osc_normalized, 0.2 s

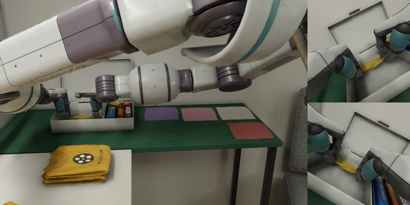R 822 209 36, 35 5 -93, 91 -26 33, 0, tips 21 47 154, 25 66 155, 9 54 85. L 871 320 37, 22 -30 -93, -83 45 -34, 0, tips 21 -47 154, 26 -65 155, 9 -55 84. Base. Camera -345 500 519, 84 -41 -35, -44 -90 -1

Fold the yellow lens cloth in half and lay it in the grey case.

[-0.021, 0.008, -0.020, 0.000, 0.000, 0.000, 1.00, 0.000, 0.000, 0.000, 0.000, 0.000, 0.000, 0.000, 0.000, 0.000, -0.018, 0.007, -0.020, 0.000, 0.000, 0.000, 1.00, 0.000, 0.000, 0.000, 0.000, 0.000, 0.000, 0.000, 0.000, 0.000, 0.000, 0.000, 0.000]
